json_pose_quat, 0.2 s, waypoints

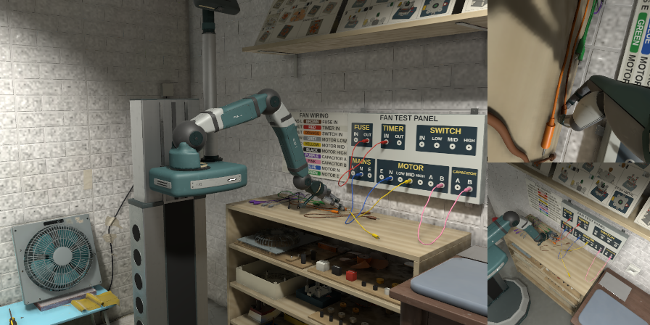R 182 671 11, 63 51 -58, -63 78 0, 7, tips 14 31 124, 15 63 126, 7 44 64. Base. Camera 1320 -799 457, -77 63 -14, 64 77 -1
{"arm": {"position": [0.182, 0.671, 0.011], "rotation": [0.429, -0.295, 0.840, 0.152], "gripper": 0.007, "thumb": [0.014, 0.031, 0.124], "index": [0.015, 0.063, 0.126], "middle": [0.007, 0.044, 0.064]}, "base": [0.000, 0.000, 0.000]}

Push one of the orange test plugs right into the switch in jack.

{"arm": {"position": [0.180, 0.669, 0.010], "rotation": [0.428, -0.296, 0.840, 0.153], "gripper": 0.000, "thumb": [0.015, 0.037, 0.124], "index": [0.016, 0.056, 0.125], "middle": [0.006, 0.044, 0.075]}, "base": [0.000, 0.000, 0.001]}
